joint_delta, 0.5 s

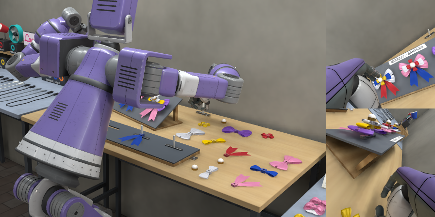R joints 107 29 -83 73 99 -53 -56, 623 -39 54, 24 -1 -97, 5 100 0, 10, tips 18 29 107, 18 64 108, 7 44 74, -10 40 66. L joints 27 72 43 129 80 -99 26, 388 380 250, 0 0 -100, -100 0 0, 96, tips 15 12 123, 21 -106 124, 4 -106 125, -13 -107 122. Torso joints 367. Base. Camera -969 -1064 690, 75 58 -32, 62 -79 3

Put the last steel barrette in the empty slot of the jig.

R500502501501501500499501t500500500i500500500m499500501r500500500 L501502499502501500503500 B515567499
